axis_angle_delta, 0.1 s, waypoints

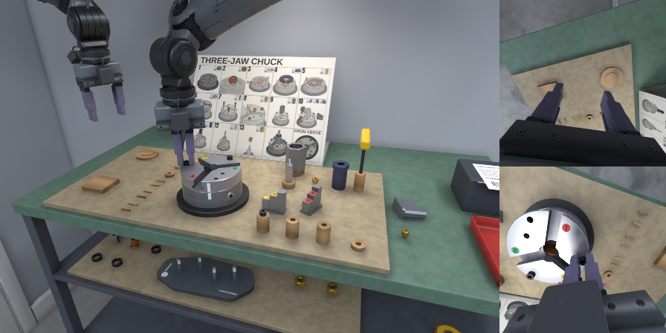R 249 63 101, 0 0 -100, -47 88 0, 12. L 331 330 160, 0 0 -100, 91 -40 0, 62. Base. Camera -302 -285 382, 85 31 -43, 34 -94 -2

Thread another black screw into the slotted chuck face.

right position: -0.1 0.2 0.0; rotation: 0.00 -0.01 -1.00 40.3; gripper: 0.0
left position: 0.0 0.0 0.0
base: 0.1 0.0 0.0
